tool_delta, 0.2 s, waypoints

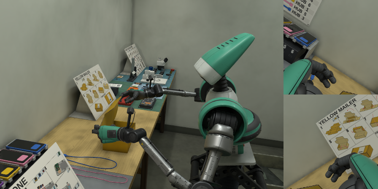R -74 569 1483, -63 34 -70, -75 -2 67, 34, tips 15 22 124, 24 72 125, 7 71 125, -10 40 66, -21 40 60. L -147 570 1115, -30 33 89, 95 3 31, 35, tips 15 -22 124, 24 -71 125, 6 -71 125, -10 -40 66, -21 -39 60. Base. Camera 1540, 2 33 94, 100 -6 0

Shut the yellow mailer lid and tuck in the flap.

R499502501500503504501t500501500i500501500m500501500r500500500l499500499 L502498501502501496501t500501500i500499500m499500500r500500500l500500500 B500500500
